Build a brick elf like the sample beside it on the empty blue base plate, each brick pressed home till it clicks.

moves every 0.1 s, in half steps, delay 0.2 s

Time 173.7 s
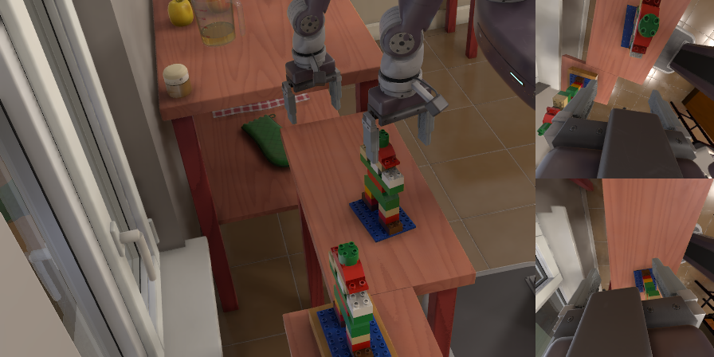C541 R500706536500600500593500536094e537589544 L536683471500600500593500536094e573567468

hold
hold
hold
hold
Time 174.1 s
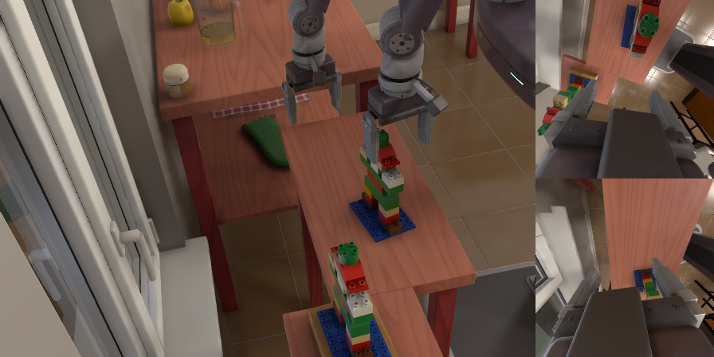C541 R500706536500600500593500536094e537589544 L536683471500600500593500536094e573567468

done
